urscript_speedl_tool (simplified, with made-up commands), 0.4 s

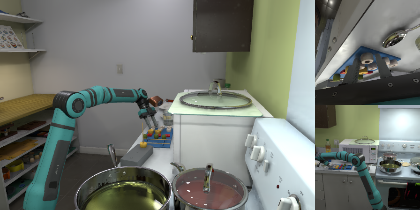R -37 466 1383, 39 79 -47, 77 0 63, 38. Base. Camera 491, 0 23 97, 100 2 0

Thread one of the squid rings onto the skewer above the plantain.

speedl(in_tool([0.001, 0.001, 0.001, 0.00, 0.00, 0.00]), a=5)
rq_move(196)
set_base([0.000, 0.000, 0.000])
